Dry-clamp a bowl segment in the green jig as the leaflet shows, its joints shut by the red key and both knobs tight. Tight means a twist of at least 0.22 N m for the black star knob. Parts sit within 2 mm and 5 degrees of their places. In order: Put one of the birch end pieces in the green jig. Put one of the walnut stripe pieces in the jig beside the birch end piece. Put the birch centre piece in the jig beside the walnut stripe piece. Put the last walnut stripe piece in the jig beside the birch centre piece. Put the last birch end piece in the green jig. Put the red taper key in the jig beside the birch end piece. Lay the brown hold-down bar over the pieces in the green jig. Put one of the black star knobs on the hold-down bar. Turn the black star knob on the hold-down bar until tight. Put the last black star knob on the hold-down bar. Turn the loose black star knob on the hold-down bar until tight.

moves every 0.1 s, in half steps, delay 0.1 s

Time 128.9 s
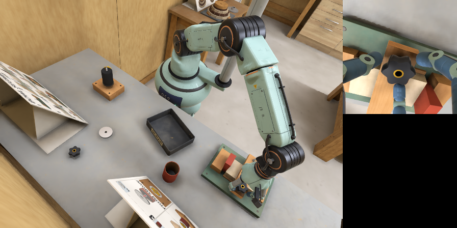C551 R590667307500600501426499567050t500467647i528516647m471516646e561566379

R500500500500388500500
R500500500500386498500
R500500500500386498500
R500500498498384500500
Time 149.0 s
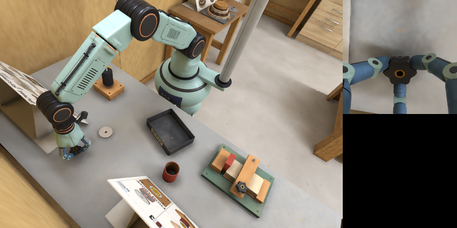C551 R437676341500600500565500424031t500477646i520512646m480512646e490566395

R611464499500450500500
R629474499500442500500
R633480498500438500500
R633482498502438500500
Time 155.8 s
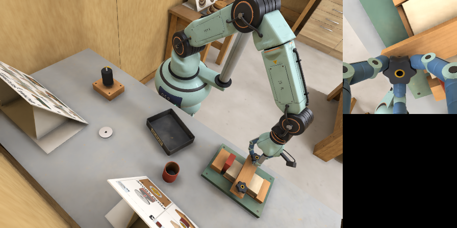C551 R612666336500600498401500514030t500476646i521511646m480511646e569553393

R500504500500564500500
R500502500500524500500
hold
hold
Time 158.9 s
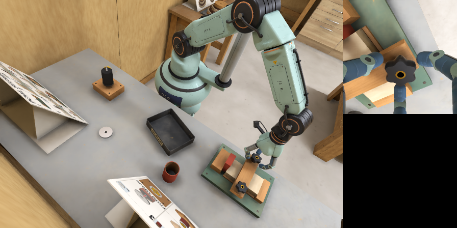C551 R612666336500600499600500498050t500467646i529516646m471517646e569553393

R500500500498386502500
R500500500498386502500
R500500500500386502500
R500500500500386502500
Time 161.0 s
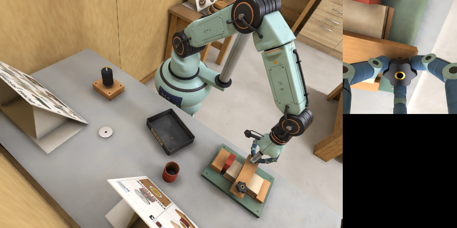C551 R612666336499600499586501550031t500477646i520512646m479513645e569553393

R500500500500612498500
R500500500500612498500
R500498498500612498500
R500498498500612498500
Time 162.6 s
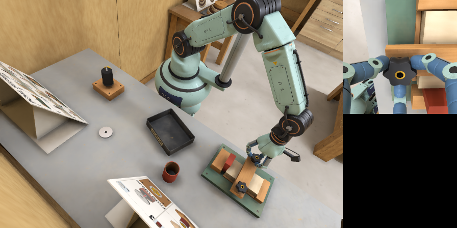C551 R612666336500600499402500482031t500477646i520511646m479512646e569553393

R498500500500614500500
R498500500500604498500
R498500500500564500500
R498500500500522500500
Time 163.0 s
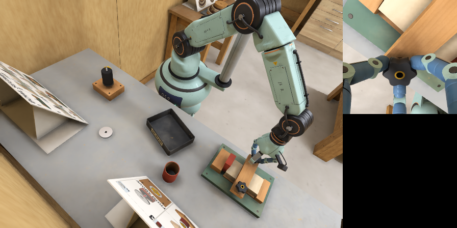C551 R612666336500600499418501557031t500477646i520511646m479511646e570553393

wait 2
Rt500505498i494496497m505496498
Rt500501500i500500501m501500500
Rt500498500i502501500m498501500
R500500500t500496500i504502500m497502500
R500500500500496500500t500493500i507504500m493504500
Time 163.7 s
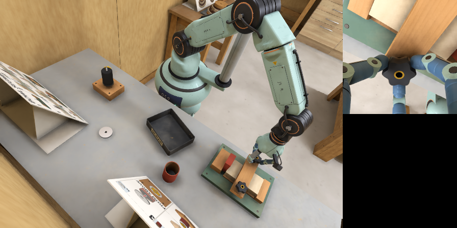C551 R612666336500600499420501560033t500475647i521512647m478512646e569553393

R500500500500494500500t500492500i507504500m493505500
R500500500500486502500t500495500m496503500
R500500500500470502500m499502501
R500500500500436500500
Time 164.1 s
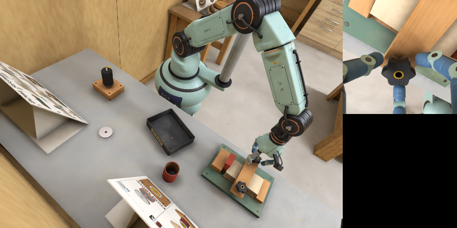C551 R612666336499600499416500555049t500467646i528516646m471516646e570553393

R500500500500404500500
R500500500498388502500
R500500500498386502500
R500500500500386502500
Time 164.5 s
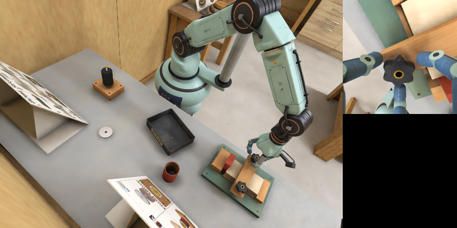C551 R612666336499600498400499493050t500467646i529516646m471517647e570553393

R500500500500386502500
R500500500500384502500
R500500500500384502500
R500500500500384502500
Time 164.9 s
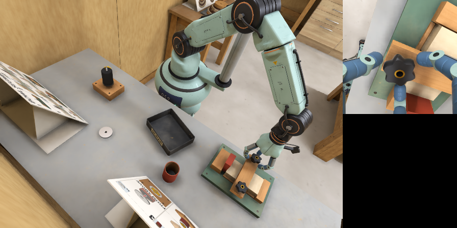C551 R612666336499600498440498420050t500467646i529516646m471517647e569553393

R500500500500384502500
R500500500500384502500
R500500500500384502500
R500500500500384502500
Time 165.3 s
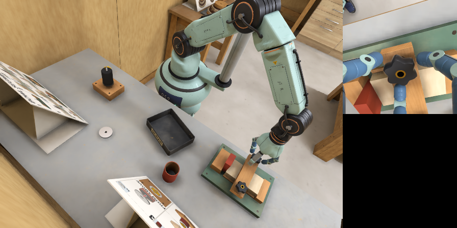C551 R612666336500600498524498403050t500467646i529516646m471517647e569553393

R500500500500386502500
R500500500500384502500
R500500500500386502500
R500500500500384502500
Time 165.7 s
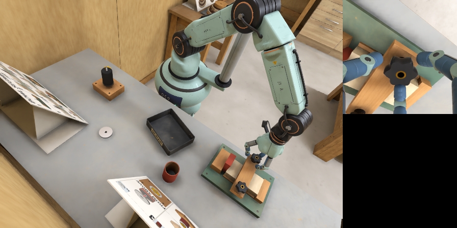C551 R612666336500600499590500456050t500467646i529516646m471517647e569553393

R502500500500384502500
R502500500498384502500
R500500500498386502500
R500498500500384502500
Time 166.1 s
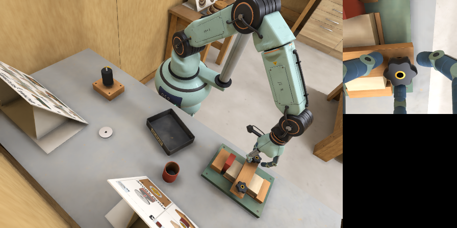C551 R612666336500600498586501551050t500467646i529516646m471517647e569553393

R500500500500386502500
R500500500500386502500
R500500500500392502500
R500500500498432500500
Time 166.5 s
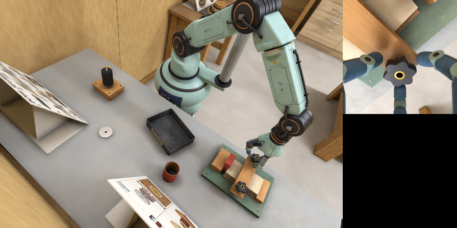C551 R612666336499600499528501596050t500467646i529516646m471517647e570553393

R500500500498476500500
hold
R500500500
Rt500505500i495497500m506496499
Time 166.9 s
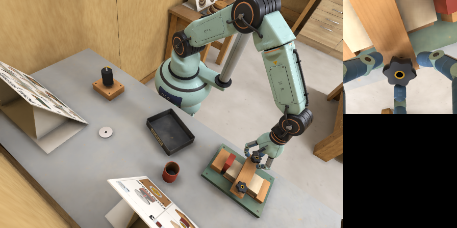C551 R612666336499600498498502600050t500467646i529516646m471517647e570553393

R500500500500502500500t500511500i490494500m511493499
R500500500500506500500t500511500m511494500
R500500500500512500500t500501500i498499500m502499500
R500500500500520500500t500501498i496498497m505497497
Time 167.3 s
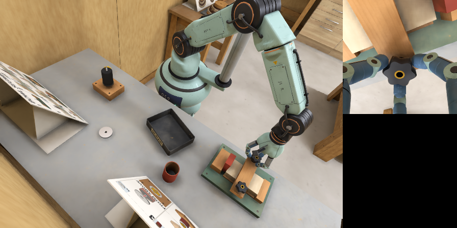C551 R612666336499600498501502600035t500475647i522513647m478513648e570553393

R500502500500532500500t500505496i491496495m509494494
R500500500500548498500t500504498i494497497m507496496
R498500498500574498500t500501499i497499499m504497498
R498498498502598498500t500502499i496499498m504497498
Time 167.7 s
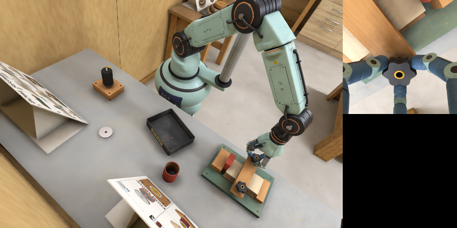C551 R612666336500600498532502595032t500475645i521511645m479513645e570553393

R500498500502610498500t500503499i494497498m506495497
R500500500500612498500t500505499i493496497m508494497
R498498500500610498500i491496497m509493496
R498498500500612498500t500506498i490495496m510493495
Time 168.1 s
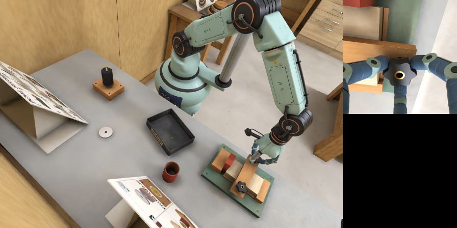C551 R612667336500600498591501542032t500476645i521511645m479513646e570553393

R498500500500612498500
R500500500500612498500
R498498500502612498500
R498498500502612498500
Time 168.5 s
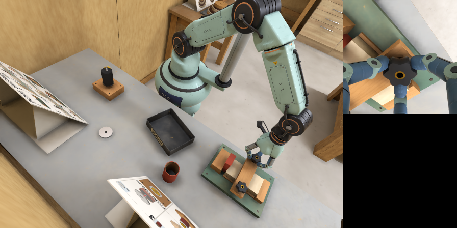C551 R612667336499600499587500450031t500476645i521512645m480513645e570553393

R498500500500612498500
R498498500500612498500
R498498500500612498500i489496495
R500500500500612498500
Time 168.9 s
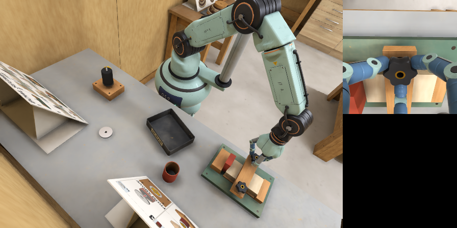C551 R612667336500600499530499405031t500476645i521511645m480513645e570553393

R500498500500612498500
R498498500500610498500
R498498500500612498500
R498498500500614498500
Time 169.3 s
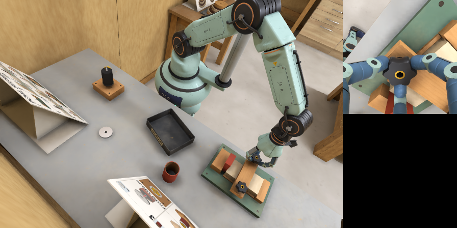C551 R612667336500600499448499414031t500476645i521511645m480512645e570553393

R498498500500612498500
R500498500500610500500
R500498500500612500500
R500498500500612498500
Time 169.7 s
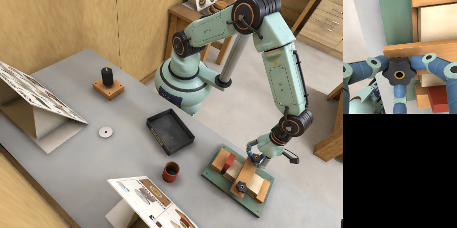C551 R612667336499600499402499482031t500476645i520511645m480512645e570554393

R500498500500612498500
R500498500500604500500
R500498500498564500500
R500498500498524500500
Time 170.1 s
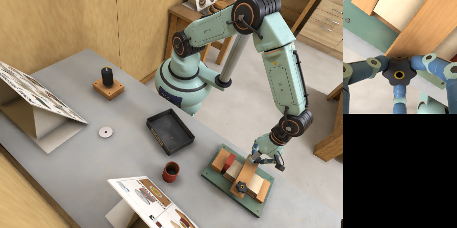C551 R612667336499600499417500556031t500476645i520511645m480512645e570554393

R500498500500504500500
hold
Rt500505498i492497497m507496497
Rt500502499i497499499m502498499
Rt500499500i501501500m499501500
R500498500500498500500t500497500i503502500m497501500
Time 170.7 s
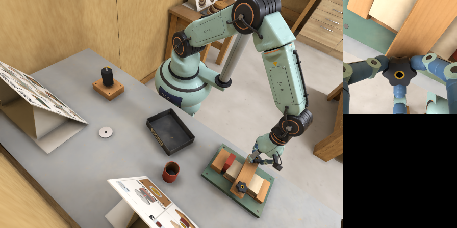C551 R612667336499600499420500560032t500475645i521512645m479512645e570553393

Rt500495500i504502500m496502500
R498500500500498500500
R498502500500494500500i503502500m497502500
R500500500500486500500t500497501i503502501m497502501
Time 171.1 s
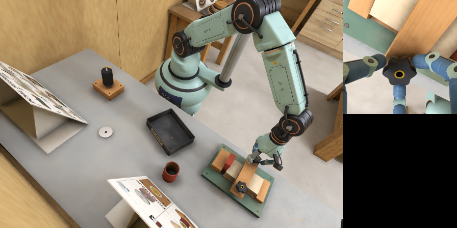C551 R612666336499600499419500559040t500471645i524514645m476514645e570553393

R500500500500470500500i503502501m497502501
R500500500500436502500i503502501
R500500500500404502500t500499501
R500500500500388502500
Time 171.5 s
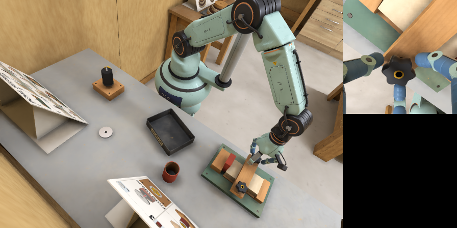C551 R612667336499600499406500535047t500468646i527516646m473516646e570553393

R500500500500386502500t500499500
R500500500500384502500
R500500500500384502500
R500500500500386500500
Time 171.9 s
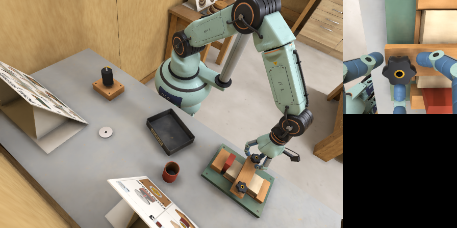C551 R612667336499600499413498451049t500467646i528516646m472516646e570553393

R500500500500384500500
R500500500500384502500
R500500500500386502500
R500500500500384502500
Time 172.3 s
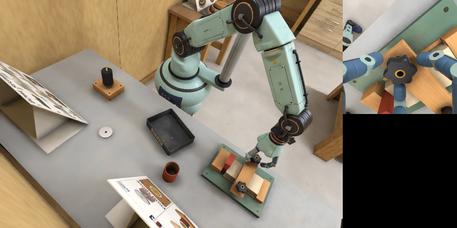C551 R612667336500600498481498402049t500467646i528516646m472516646e569553393

R500500500500384502500
R500500500500384502500
R500500500500386502500
R500500500500386502500
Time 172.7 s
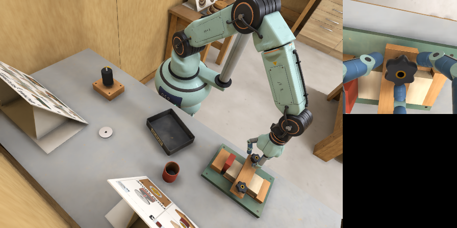C551 R612667336500600499564499423049t500467646i528516646m472516646e569553393

R500500500500386502500
R500500500498384502500
R500500500498384502500
R500500500500386502500
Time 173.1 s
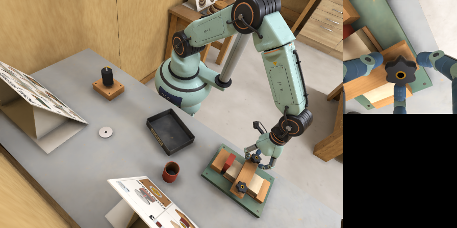C551 R612667336499600498600501499049t500467646i528516646m472516646e569553393

R500500500500386502500
R500500500500384502500
R500500500500386502500
R500500500500386502500
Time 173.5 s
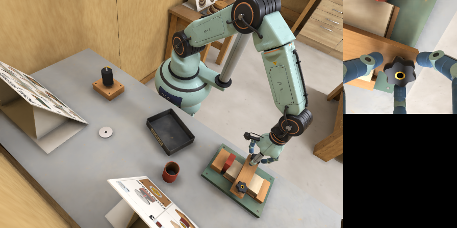C551 R612667336500600499565501576049t500467646i528516646m472516646e569553393

R500500500500392502500
R500500500500432500500
R500500500500476500500
hold
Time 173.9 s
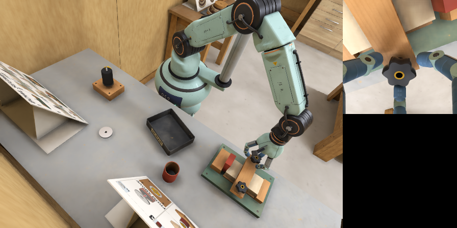C551 R612667336500600499499501600049t500467646i528516646m472516646e570553393

hold
R500500500500504500500t500505500i496497500m505498500
R500500500500508500500t500511500i490494500m510494500
R500500500500512500500t500511500
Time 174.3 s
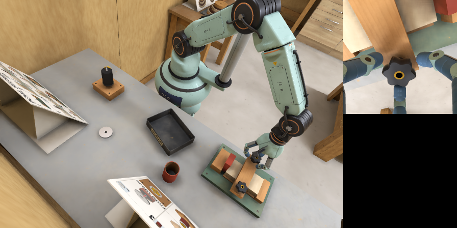C551 R612667336499600499498501600047t500468646i528516646m473516646e570553393

R500500500500518500500t500499500i499500500m501499500
R500500500500532500500t500500498i498499498m504498497
R500500500500550500500t500504497i494497496m508495495
R500500500500576498500t500504498i495497497m506496497
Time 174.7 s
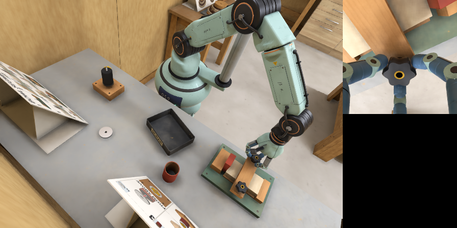C551 R612667336499600499514501599036t500473646i522513646m478513647e570553393

R500500500500598498500t500502500i498499499m503497499
R500498498500608498500t500502499i497499499m504496498
R500500498500612498500t500504499i495498498m506495497
R500500500500614498500t500505498i493497497m507494496
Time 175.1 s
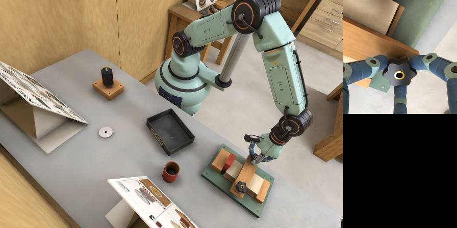C551 R612667336500600499573501568034t500474645i521512645m479513646e570553393

R500498500500614498500t500505498i492496497m508494496
R498498500500612498500t500506497i491495496m510493495
R498498500500612498500t500506498
R498498498500612498500
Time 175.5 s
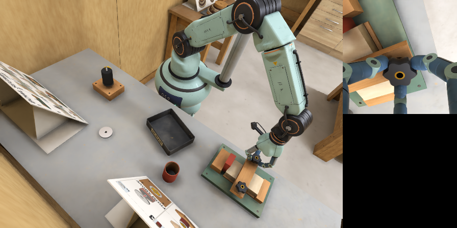C551 R612667336499600498598500479032t500476645i521512645m480513645e570553393

R500498498500612498500i491495496
R498498500500612498500
R498498500500612498500i490496496
R498498500500612498500
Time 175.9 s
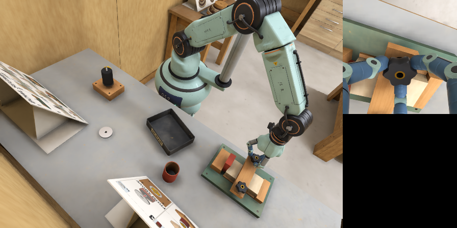C551 R612667336499600498558499418032t500476645i521512645m480513645e570553393

R498498500500612498500
R498498500500612498500
R498498500500612498500
R498498500500612498500m508493496
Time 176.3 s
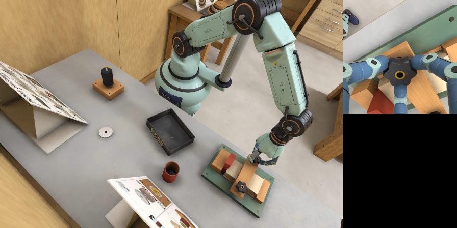C551 R612667336499600499477498403031t500476645i521512645m480512645e570554393

R498498500500612498500
R498498500500612498500i490497496m509494496
R498500500500612498500
R500500500500612498500
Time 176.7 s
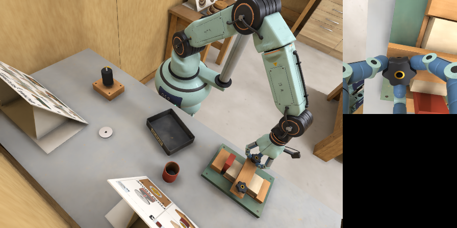C551 R612667336499600499412499453031t500475645i521511645m480512645e570554393

R500498500500612498500
R500498500500612498500
R500500500500604500500
R500498500500566500500
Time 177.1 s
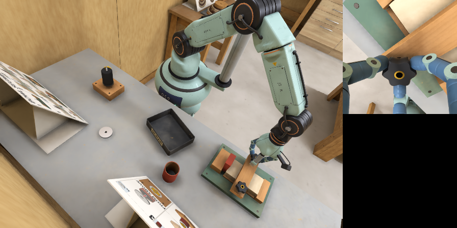C551 R612667336500600499406500535031t500476645i520512645m479512645e570554393

Rm510495496
Rt500504499i493497498m508496497
Rt500503499i495499499m506498498
hold
Ri495498498
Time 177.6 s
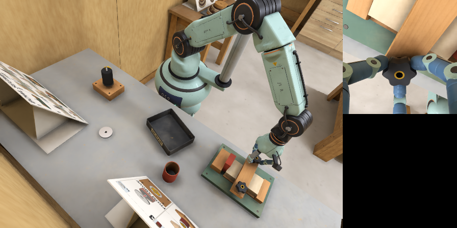C551 R612667336500600499420500560032t500475645i520512645m479512645e570554393

Rt500502500i497499499m503499499
Rt500499500i500499500m500499500
Rt500498500i502501500m498501500
Rt500496500i504502500m497502500
R500500500500498500500t500496500m496502500
R500500500500496500500i504502500m496502500
R500500500500490500500t500497500i504502500m496502500
R500500500500482500500t500497501i503502501m497502501
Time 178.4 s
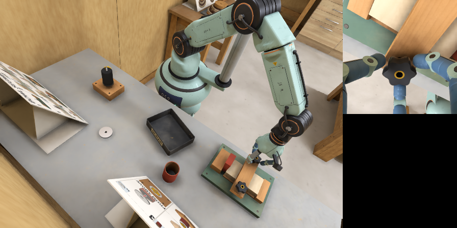C551 R612667336500600499419500558043t500470646i525514646m474515646e570554393

R500500500500454502500i503502501
R500500500498418502500
R500502500500394502500
R500500500500384502500
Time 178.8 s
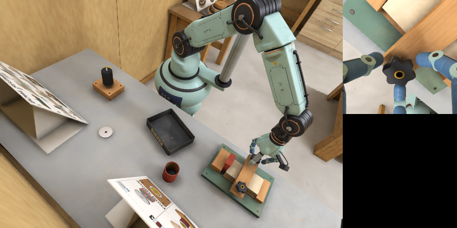C551 R612667336499600498404500527049t500468647i528516646m472516647e570554393

R500500500500384502500
R500500502500384502500
R500500500500386502500
R500500500500386500500
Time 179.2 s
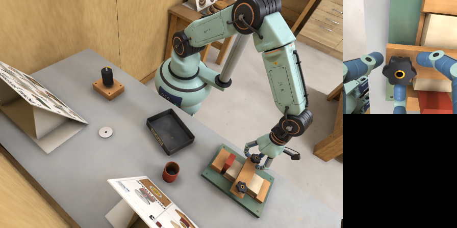C551 R612667336499600498418498443049t500467647i528516646m472516647e570554393

R500500500500386502500
R498500500500386502500
R500500500500384502500
R500500500500384502500
